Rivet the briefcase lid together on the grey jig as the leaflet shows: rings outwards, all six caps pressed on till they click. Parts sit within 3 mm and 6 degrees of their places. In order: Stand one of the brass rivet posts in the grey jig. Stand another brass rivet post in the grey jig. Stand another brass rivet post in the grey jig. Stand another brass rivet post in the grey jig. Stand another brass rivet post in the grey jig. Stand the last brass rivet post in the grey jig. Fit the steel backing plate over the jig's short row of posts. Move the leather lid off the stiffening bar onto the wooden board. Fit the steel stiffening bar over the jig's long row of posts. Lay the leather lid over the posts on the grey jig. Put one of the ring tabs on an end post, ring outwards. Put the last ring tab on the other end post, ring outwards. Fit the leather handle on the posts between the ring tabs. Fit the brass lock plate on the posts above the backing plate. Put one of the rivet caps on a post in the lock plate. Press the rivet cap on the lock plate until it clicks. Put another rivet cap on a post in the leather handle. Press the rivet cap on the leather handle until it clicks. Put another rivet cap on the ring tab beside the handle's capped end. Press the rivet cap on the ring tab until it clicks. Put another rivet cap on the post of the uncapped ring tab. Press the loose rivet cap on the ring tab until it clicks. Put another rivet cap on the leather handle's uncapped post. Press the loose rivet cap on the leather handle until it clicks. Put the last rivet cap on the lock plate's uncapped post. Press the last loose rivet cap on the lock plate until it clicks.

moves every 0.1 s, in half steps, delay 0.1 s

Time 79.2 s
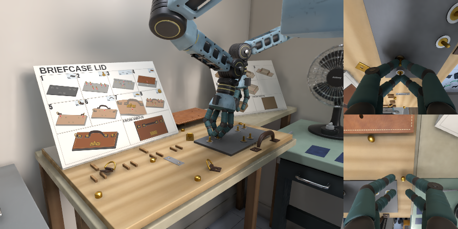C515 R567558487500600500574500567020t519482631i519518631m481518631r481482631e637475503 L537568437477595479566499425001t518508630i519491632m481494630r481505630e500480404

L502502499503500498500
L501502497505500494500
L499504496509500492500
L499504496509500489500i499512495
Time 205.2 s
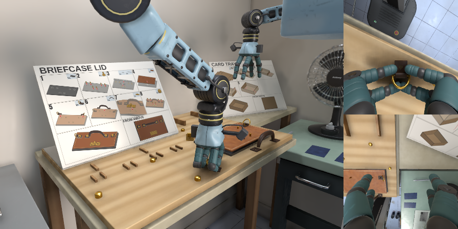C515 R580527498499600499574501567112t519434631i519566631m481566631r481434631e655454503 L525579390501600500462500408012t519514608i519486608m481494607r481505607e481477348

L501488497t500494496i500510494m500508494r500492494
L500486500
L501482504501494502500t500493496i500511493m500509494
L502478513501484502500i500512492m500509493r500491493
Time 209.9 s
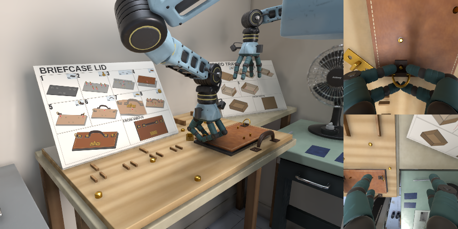C515 R580527498499600499574501567112t519434631i519566631m481566631r481434631e655454503 L528574429501600500566500425017t519517609i519484609m481492608r481508608e486488373

L502490499
L505484497i500498500
L510476498m500497500
L522458500
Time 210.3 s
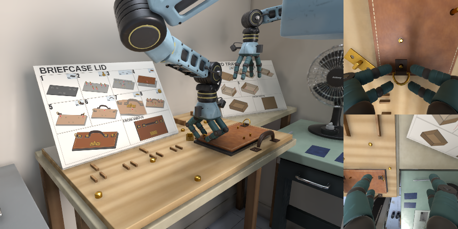C515 R580527498499600499574501567112t519434631i519566631m481566631r481434631e655454503 L528572429501600500566500425030t519523609i519477609m481479609r481522609e486487373

L538446498m500499500r500501500
L574450498
L605466497498502501500
L630484498
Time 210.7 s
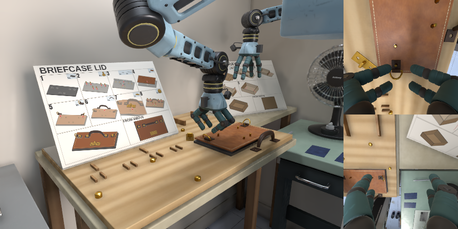C515 R580527498499600499574501567112t519434631i519566631m481566631r481434631e655454503 L537564429501600500566500425030t519523609i519477609m481477609r481523609e487487377

L640496498500504500500
L641504497
L637506497
L620506497500502500500
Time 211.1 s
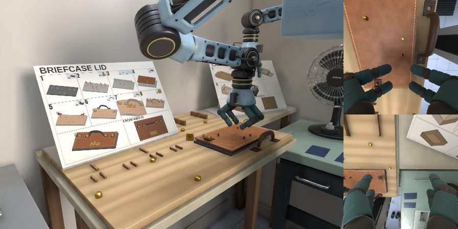C515 R580527498499600499574501567112t519434631i519566631m481566631r481434631e655454503 L560563429500600500565500424030t519523609i519477609m481477609r481523609e498495391

L595508497500502500500
L563512496
L535514498502502499500
L515510497
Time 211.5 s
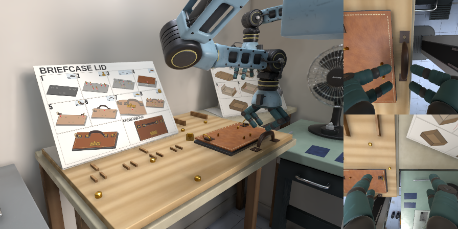C515 R580527498499600499574502567112t519434631i519566631m481566631r481434631e655454503 L575565429499600499564500423030t519523609i519477609m481477609r481523609e507498397

hold
hold
hold
L499514496t500495500i500505500m500505500r500495500
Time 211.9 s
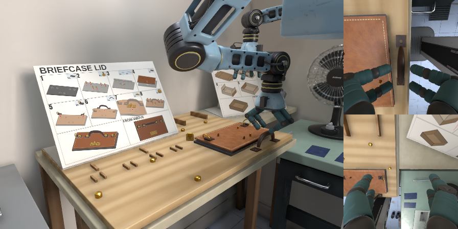C515 R580527498499600499574502567112t519434631i519566631m481566631r481434631e655454503 L577566429500600500564500423030t519523609i519477609m481477609r481523609e508499398

L499526496
L499528496i500505500r500495500
L501522497t500495500i500505500m500505500r500495500
Lt500495500i500505500m500505500r500495500
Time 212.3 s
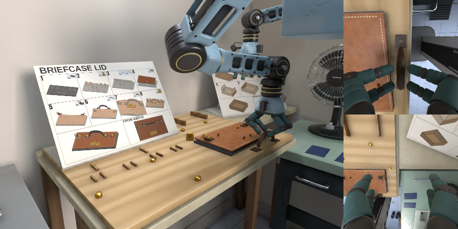C515 R580527498499600499574502567112t519434631i519566631m481566631r481434631e655454503 L577570429500600500564500423021t519518609i519482609m481482609r481518609e509500397

Li500505500m500505500r500495500
L499502498t500495500i500505500m500505500r500495500
Lt500500501i500501500m500501500r500499500
Lt500498498i500504497m500504497r500496497
Lt500495496i500508494m500508494r500492494
Lt500493495i500511492m500511492r500489492
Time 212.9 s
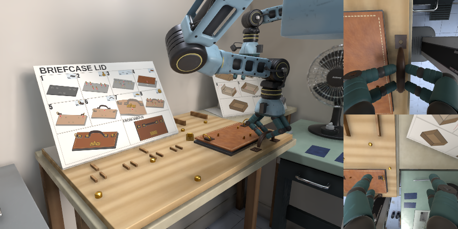C515 R580527498499600499574502567112t519434631i519566631m481566631r481434631e655454503 L577571429500600500564500423011t519514609i519486609m481486609r481514609e509501397

L499498496i500510493m500510493
L499492496i500509494
L499482498t500495496
L496460501
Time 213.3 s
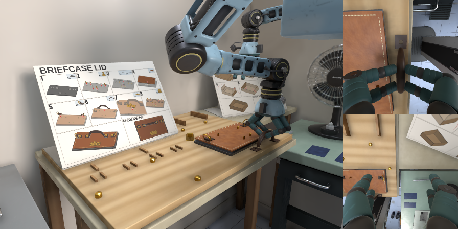C515 R580527498499600499574502567112t519434631i519566631m481566631r481434631e655454503 L577570429500600500564500423009t519513608i519487608m481487608r481513608e509501397

L488442508500498500500
L460446530500496500500
L428462555500496500500
L403484574500496500500
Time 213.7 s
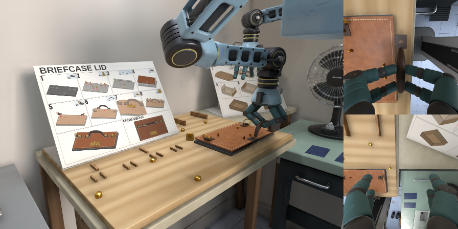C515 R580527498499600499574502567112t519434631i519566631m481566631r481434631e655454503 L571562433500600500565500424009t519513607i519487608m481487608r481513608e504495398

L396498582500494500500
L406506572
L423508558501494502500
L450508537
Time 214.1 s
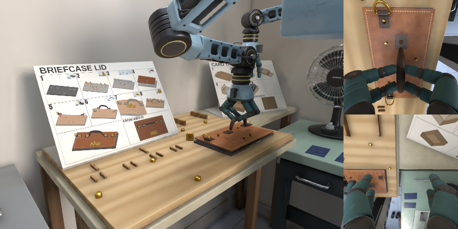C515 R580527498499600499574502567112t519434631i519566631m481566631r481434631e655454503 L556562445500600499567499426009t519513607i519487608m481487608r481513608e500491397

L470508521
L487506506
hold
hold
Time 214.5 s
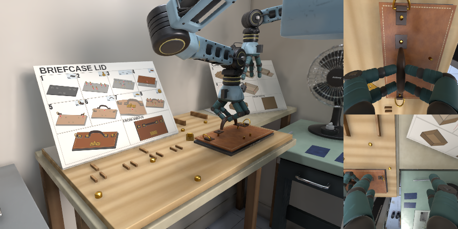C515 R580527498499600499574502567112t519434631i519566631m481566631r481434631e655454503 L551563450500600500568500427009t519513607i519487608m481487608r481513608e499490396

L501500497
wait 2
L502500499
hold
L502502499
L502504499
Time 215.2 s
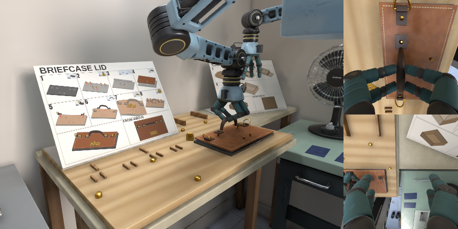C515 R580527498499600499574502567112t519434631i519566631m481566631r481434631e655454503 L551564450500600500568500427009t519513607i519487608m481487608r481513608e499490397

L501506497
L499506498
L499506498
L499506498
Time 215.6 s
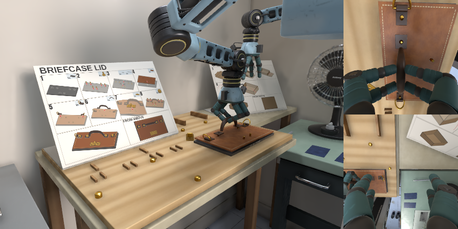C515 R580527498499600499574502567112t519434631i519566631m481566631r481434631e655454503 L551565450500600500568500427009t519513607i519487608m481487608r481513608e500491397

L501506497
L501508497
L501508497
L501508497
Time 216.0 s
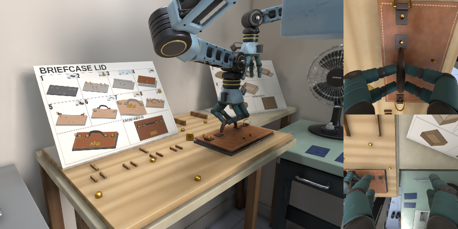C515 R580527498499600499574502567112t519434631i519566631m481566631r481434631e655454503 L551566450500600500568500427009t519513607i519487608m481487608r481513608e500491397

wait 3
Lt500498499i500505497m500505497r500495497
L499498498t500501500i500501500m500501500r500501500
L499496498t500502500i500498500m500498500r500502500
Lt500504500i500496500m500496500r500504500
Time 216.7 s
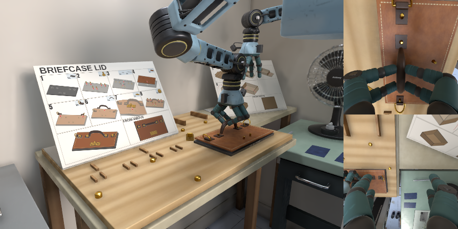C515 R580527498499600499574502567112t519434631i519566631m481566631r481434631e655454503 L551567450500600500568500427011t519514608i519487608m481486608r481515609e500491397

L501496497t500505500i500493500m500494500r500505500
L501496497t500505501i500493500m500494500r500506500
L501492497i500496501r500504501
L499490496r500502500
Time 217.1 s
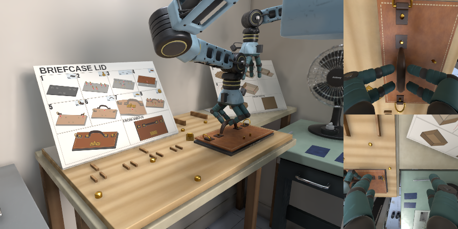C515 R580527498499600499574502567112t519434631i519566631m481566631r481434631e655454503 L551566450500600500568500427023t519519608i519480609m481481609r481520609e500491397

L498484497
L493478497500502500500
L478470496499512503500
L458464495499524503500e475478488
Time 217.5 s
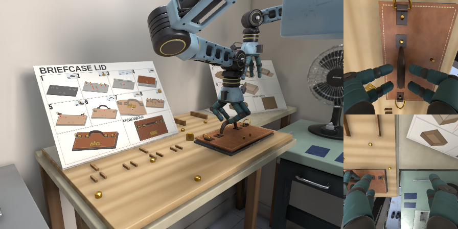C515 R580527498499600499574502567112t519434631i519566631m481566631r481434631e655454503 L551564450500600500568500426025t519520609i519479609m481479609r481521609e499490397

L428474494500540507500
L403490494498554508500
L386504494496562512500
L382512494495566513500
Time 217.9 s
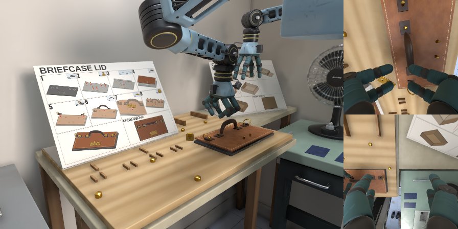C515 R580527498499600499574502567112t519434631i519566631m481566631r481434631e655454503 L538560449496600501547503412025t519520609i519479609m481479609r481521609e492484392

L385524495495566513500
L393534494495564513500
L413544494495556511500
L438548495494542509500
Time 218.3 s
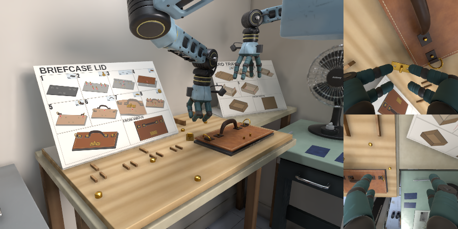C515 R580527498499600499574502567112t519434631i519566631m481566631r481434631e655454503 L520563449489599500514502401025t519520609i519479609m481479609r481521609e488480388

L463540496496526505500
L481528496
L491514497501504502500
hold
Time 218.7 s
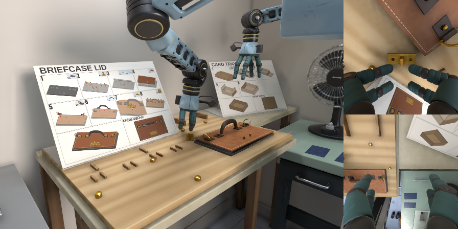C515 R580527498499600499574502567112t519434631i519566631m481566631r481434631e655454503 L511571449486599500494499400025t519520609i519479609m481479609r481521609e488481388

hold
hold
L501512497t500495500i500505500m500505500r500495500
L499526496500498500500
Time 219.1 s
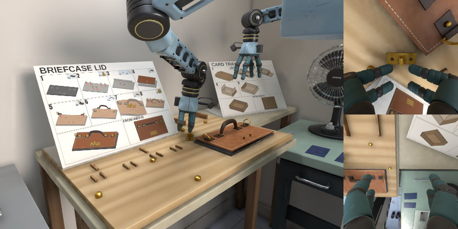C515 R580527498499600499574502567112t519434631i519566631m481566631r481434631e655454503 L511571449485599501494500400025t519520609i519480609m481479609r481521609e488481387

L501528494t500495500i500505499
L501522494t500495500i500505499m500505500r500495500
L501512497t500495500i500505500m500504500r500495500
Lt500495500i500505500m500504500r500495500
